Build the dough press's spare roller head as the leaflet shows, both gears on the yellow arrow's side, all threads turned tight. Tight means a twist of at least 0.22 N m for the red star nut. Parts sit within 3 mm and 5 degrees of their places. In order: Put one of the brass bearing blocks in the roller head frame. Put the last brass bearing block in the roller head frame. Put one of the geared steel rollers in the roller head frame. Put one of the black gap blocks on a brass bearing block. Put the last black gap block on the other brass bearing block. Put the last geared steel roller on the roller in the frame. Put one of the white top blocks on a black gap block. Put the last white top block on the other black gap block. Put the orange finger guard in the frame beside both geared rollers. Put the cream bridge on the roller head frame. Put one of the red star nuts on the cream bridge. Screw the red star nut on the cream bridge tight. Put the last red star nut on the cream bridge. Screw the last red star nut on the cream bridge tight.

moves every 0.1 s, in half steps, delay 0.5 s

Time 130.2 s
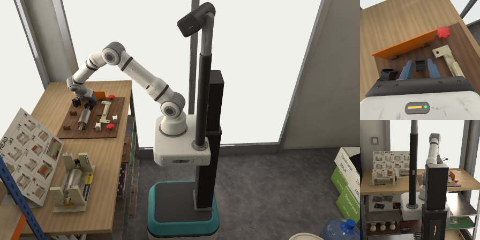C538 R354763632515582555596500474039e415658579

hold
hold
R500498500500500500461
hold
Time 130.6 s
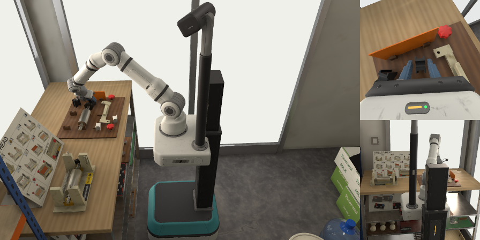C538 R354765632515582555596500474039e415659579

R500500500
hold
hold
hold
hold
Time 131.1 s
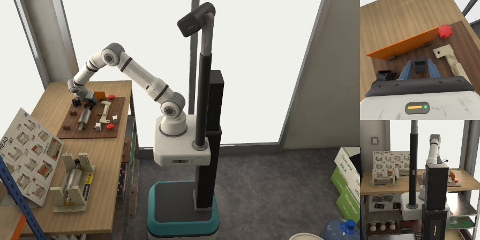C538 R354767633515582555596500474039e414660580

hold
R500470500
R500440500
R500418496500498500500
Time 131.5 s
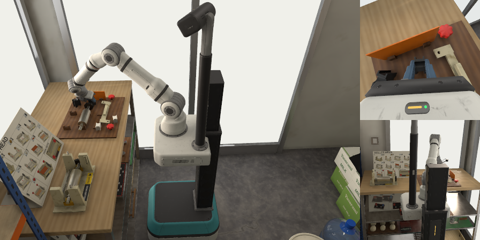C538 R354766633515582555596500474025e414660580

R503416488500496502500
R503424454502486506500
R506436416503476508500
R508446386505466510500
R509454376505462512500
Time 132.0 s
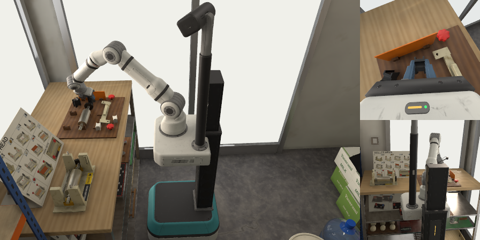C538 R354759633515582555597500474025e416657579

R509460372503462514500
R509462370503460514500
R509464368503458514500
R510466366503458512500
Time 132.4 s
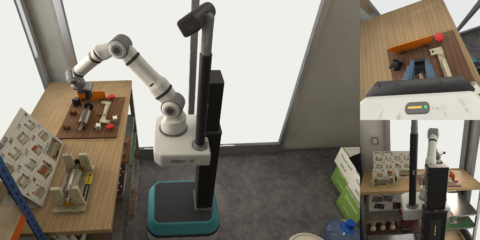C538 R355744620504581558599505486025e426646572

R510468364503458512500
R508472362503456510500
R510474362503456508500
R512476362502458504500
